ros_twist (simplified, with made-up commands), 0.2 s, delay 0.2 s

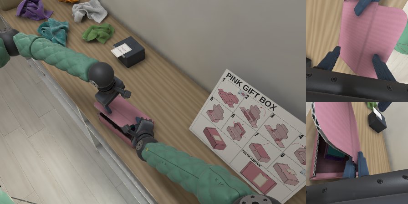R 687 -111 131, 51 72 -47, 66 2 75, 6. L 667 -18 204, 17 -1 -99, -99 3 -17, 76. Base. Camera 310 -502 1037, 45 36 -82, 63 -78 0

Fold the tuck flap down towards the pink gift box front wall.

right_twist: {linear: {x: 0.002, y: -0.001, z: -0.002}, angular: {x: 0.00, y: 0.00, z: 0.00}}
right_gripper: {position: 0.000}
left_twist: {linear: {x: -0.003, y: 0.001, z: -0.084}, angular: {x: 0.00, y: 0.00, z: 0.00}}
left_gripper: {position: 0.076}
cmd_vel: {linear: {x: 0.000, y: 0.000}, angular: {z: 0.00}}
